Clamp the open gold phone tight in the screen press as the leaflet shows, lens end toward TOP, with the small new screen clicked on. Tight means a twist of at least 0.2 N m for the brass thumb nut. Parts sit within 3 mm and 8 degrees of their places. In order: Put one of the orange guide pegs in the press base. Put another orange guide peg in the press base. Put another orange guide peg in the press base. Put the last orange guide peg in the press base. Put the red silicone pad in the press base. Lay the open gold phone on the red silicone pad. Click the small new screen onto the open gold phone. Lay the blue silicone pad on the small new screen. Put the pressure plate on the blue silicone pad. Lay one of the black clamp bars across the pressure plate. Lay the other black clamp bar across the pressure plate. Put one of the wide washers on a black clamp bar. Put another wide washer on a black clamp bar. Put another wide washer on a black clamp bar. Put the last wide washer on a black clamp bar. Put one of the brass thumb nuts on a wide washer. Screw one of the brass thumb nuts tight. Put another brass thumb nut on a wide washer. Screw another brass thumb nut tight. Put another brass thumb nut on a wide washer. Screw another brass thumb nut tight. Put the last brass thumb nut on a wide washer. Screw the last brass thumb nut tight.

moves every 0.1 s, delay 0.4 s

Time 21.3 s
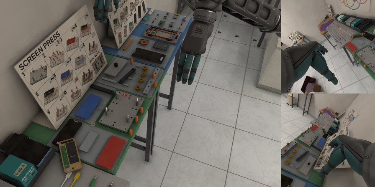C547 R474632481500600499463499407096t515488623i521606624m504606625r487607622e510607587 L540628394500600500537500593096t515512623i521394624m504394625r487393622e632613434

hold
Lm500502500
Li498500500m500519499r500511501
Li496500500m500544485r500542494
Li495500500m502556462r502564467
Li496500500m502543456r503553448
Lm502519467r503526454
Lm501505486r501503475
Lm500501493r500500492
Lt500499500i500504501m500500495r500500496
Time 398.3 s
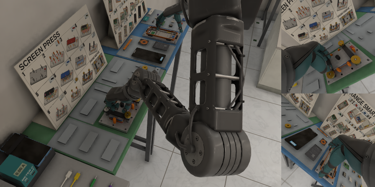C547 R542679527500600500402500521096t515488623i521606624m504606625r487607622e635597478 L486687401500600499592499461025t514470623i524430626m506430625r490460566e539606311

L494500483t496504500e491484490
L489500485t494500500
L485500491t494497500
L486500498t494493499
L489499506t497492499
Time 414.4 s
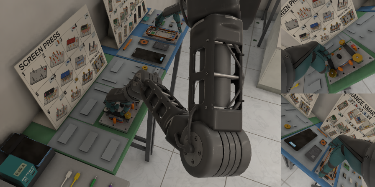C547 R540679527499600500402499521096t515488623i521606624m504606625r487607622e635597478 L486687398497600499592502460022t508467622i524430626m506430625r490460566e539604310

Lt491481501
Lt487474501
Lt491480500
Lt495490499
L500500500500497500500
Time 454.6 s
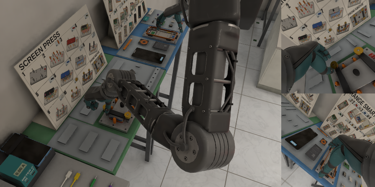C547 R542679527500600500402500521096t515488623i521606624m504606625r487607622e635597478 L466687401501600499592499461036t514481625i524430625m507430626r490460566e535614317

L505501513
L509501512t506500500
L512501508t505503501
L514501504t504505501
L513501499t502506501
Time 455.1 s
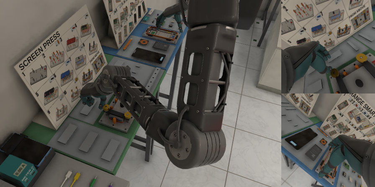C547 R542679527500600500402500521096t515488623i521606624m504606625r487607622e635597478 L463687406500600499592500461028t512473624i524430625m507430626r490460566e533617321

L511501494t500507501
L507501488t498507501
L501500484t497505501
L494500483t495505500
L488500484t492503500
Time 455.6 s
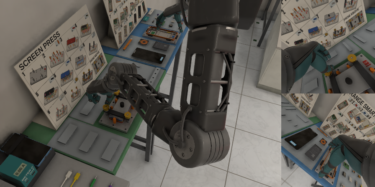C547 R542679527500600500402500521096t515488623i521606624m504606625r487607622e635597478 L468687409500600499592499461029t519474624i524430625m507430626r490460566e536619323

L485499490t491498499
L485499498t492494499
L488499506t496492499
L492500511t499493499
L496499512t501495500
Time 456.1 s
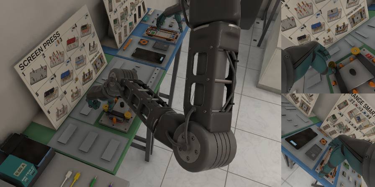C547 R542679527500600500402500521096t515488623i521606624m504606625r487607622e635597478 L468687402501600499592499461040t517485625i524430625m507430626r490460566e536615318

L500500513t504496500
L505500512t506498500
L508501511t506501500
L512501507t507503501
L514501504t506505502
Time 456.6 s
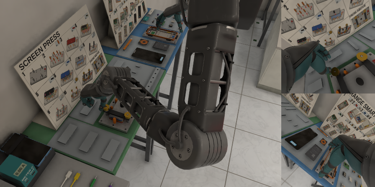C547 R542679527500600500402500521096t515488623i521606624m504606625r487607622e635597478 L463687405500600499592499461030t509475624i524430625m507430626r490460566e533617321

L515502499t504507502e506497495
L512502494t502509502e504494493
L506501488t500507501
L501500484t498507500
L495500482t495506500
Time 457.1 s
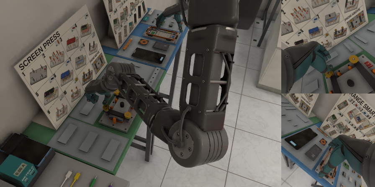C547 R542679527500600500402500521096t515488623i521606624m504606625r487607622e635597478 L467687409500600500592500461026t517471624i524430625m507430626r490460566e535619323

L489500483t492503500
L485499490t491499500
L485499498t493494499
L488499506t497493499
L492500510t499493499
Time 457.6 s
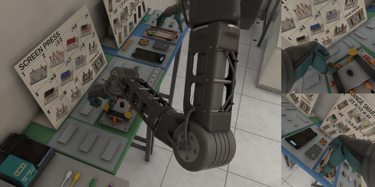C547 R542679527500600500402500521096t515488623i521606624m504606625r487607622e635597478 L469687403501600500592499461039t521484625i524430625m507430626r490460566e536615319

L496500512t502494500
L500500513t504495500
L504500513t506496500
L509500512t507498500
L513501508t507501501
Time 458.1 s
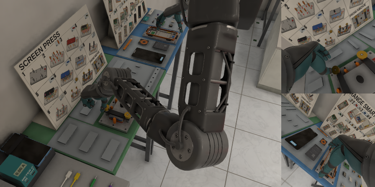C547 R542679527500600500402500521096t515488623i521606624m504606625r487607622e635597478 L463687404500600499592499461034t509479624i524430625m507430626r490460566e533616320

L514501503t506504501
L514501499t504506501
L511501494t501507501
L506501488t499507501
L500500484t497505501
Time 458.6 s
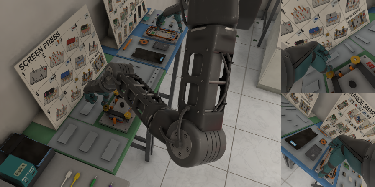C547 R542679527500600500402500521096t515488623i521606624m504606625r487607622e635597478 L466687409500600500592500461026t516470623i524430625m507430626r490460566e534619323

L494500482t495505501
L489500483t492503500
L485499490t491498499
L484499499t492494499
L488499506t496493499
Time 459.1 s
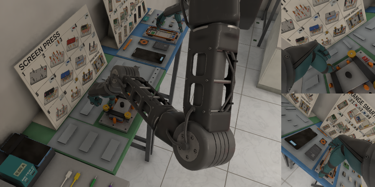C547 R542679528500600500402500521096t515488623i521606624m504606625r487607622e635597478 L470687405501600500592499461034t523479625i524430625m507430626r490460566e537616320

L492500510t499493499
L496500512t501495499
L500500513t504496500e496507508
L505500512t505499500
L508500510t506501501
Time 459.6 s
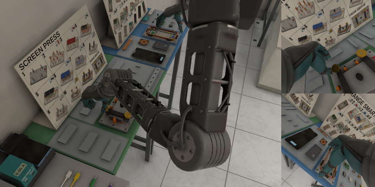C547 R542679527500600500402500521096t515488623i521606624m504606625r487607622e635597478 L464687403500600499592499461034t510479624i524430625m507430626r490460566e534615319

L512501508t506503501
L514501504t506505502
L515502499t505507502
L514502494t503509502
L513501485t500509501
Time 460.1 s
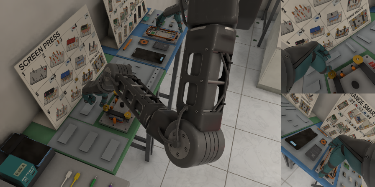C547 R542679527500600500402500521096t515488623i521606624m504606625r487607622e635597478 L464687408500600499592500461026t512471623i524430625m507430626r490460566e533618322

L512500480t498506500
L508499485
L504500494t497499500
Lt498497500
Lt498496500
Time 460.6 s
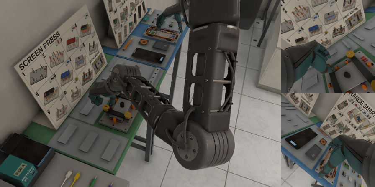C547 R542679527500600500402500521096t515488623i521606624m504606625r487607622e635597478 L471687406500600500592499461034t519479625i524430625m507430626r490460566e537617320

hold
hold
L489500498
L479500495
L477500496
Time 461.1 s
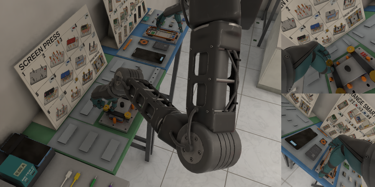C547 R542679527500600500402500521096t515488623i521606624m504606625r487607622e635597478 L473687403500600499592499461033t515477625i524430625m507430626r490460566e538613317

L483500500
L488500507t501494499
L492499511t502494499
L497500513t503496499
L500500514
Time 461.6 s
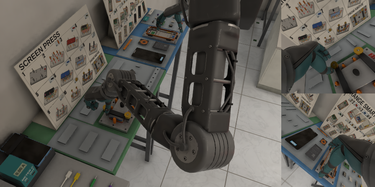C547 R542679527500600500402500521096t515488623i521606624m504606625r487607622e635597478 L466687401501600499592499461036t514481625i524430625m507430626r490460566e535614317

L505500514t505498500
L509500512t506501500
L513501507
L513501503t503504501
L513501499t501505501
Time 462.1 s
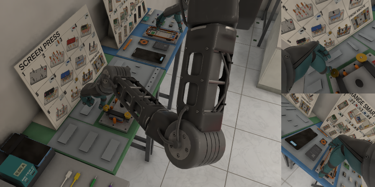C547 R542679527500600500402500521096t515488623i521606624m504606625r487607622e635597478 L463687406500600499592500461028t512473623i524430625m507430626r490460566e533617321

L512501495t500508502
L507501488t498506501
L500500484t497505501
L494500482t495504501
L488500483t493502500e492489490
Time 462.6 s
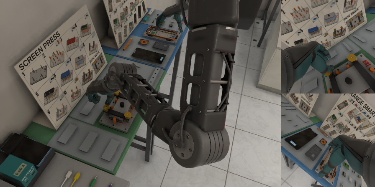C547 R542679527500600500402500521096t515488623i521606624m504606625r487607622e635597478 L469687409500600500592499461029t519474624i524430625m507430626r490460566e535619323

L485500490t492498500e490494495
L485499498t493494499
L489499507t496493499
L492499511t499494499
L496500513t501495499
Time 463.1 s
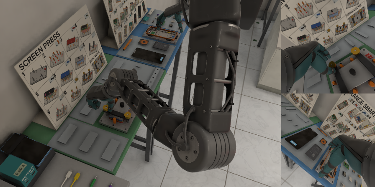C547 R542679527500600500402500521096t515488623i521606624m504606625r487607622e635597478 L468687402501600499592499461040t517485625i524430625m507430626r490460566e536614318

L499500512t503496500
L505500512t506497500
L509501511t507499500
L512501508t507502501
L513501503t506505501
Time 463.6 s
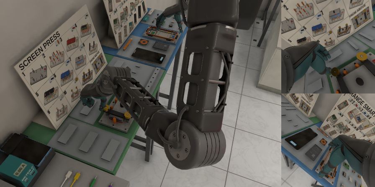C547 R542679527500600500402500521096t515488623i521606624m504606625r487607622e635597478 L463687405500600499592499461031t509475624i524430625m507430626r490460566e532616320

L513501498t504507501
L512501495t503509502
L508501488t500510502
L501501483t498507501
L494500482t496505500
